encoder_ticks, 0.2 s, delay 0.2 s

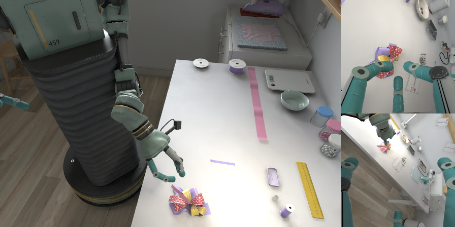R joints 29 62 5 142 -122 89 -123, 423 -242 1115, 65 56 -52, 76 -55 35, 142, tips 0 -82 147, 71 41 147, -71 41 147. L joints 30 -12 -20 92 119 102 3, 642 80 869, 72 22 -66, 62 23 75, 23, tips 0 20 146, 17 -10 146, -18 -10 146. Torso joints 359. Camera 903 -124 1469, -57 40 -72, 58 82 -1
2378,2756,2102,3660,656,3066,644,142,0,-82,147,71,41,147,-71,41,147,2393,1907,1821,3100,3405,3205,2083,23,0,20,146,17,-10,146,-18,-10,146,359

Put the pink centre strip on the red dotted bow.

2377,2755,2102,3662,655,3066,644,142,0,-82,147,71,41,147,-71,41,147,2373,1935,1777,3054,3432,3132,2233,26,0,21,147,18,-11,147,-18,-10,147,360
